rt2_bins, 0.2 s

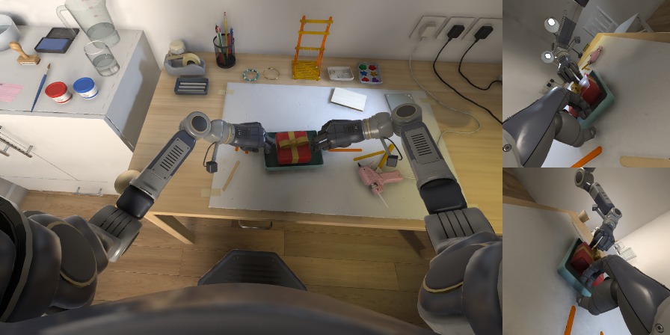R 508 -197 23, 20 36 -91, -18 93 33, 20, tips 15 29 125, 24 64 125, 7 64 125, -10 40 66, -21 39 59. L 489 -4 22, 26 -32 -91, -1 94 -33, 20, tips 15 -30 125, 24 -64 126, 6 -65 125, -10 -40 66, -22 -39 59. Camera 97 3 652, 46 3 -89, 6 -100 0

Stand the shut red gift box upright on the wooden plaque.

0 128 126 142 128 128 128 201 128 128 128 128 128 128 128 128 128 128 128 128 128 128 128 128 129 142 128 128 128 202 128 128 128 128 128 128 128 128 128 128 128 128 128 128 128
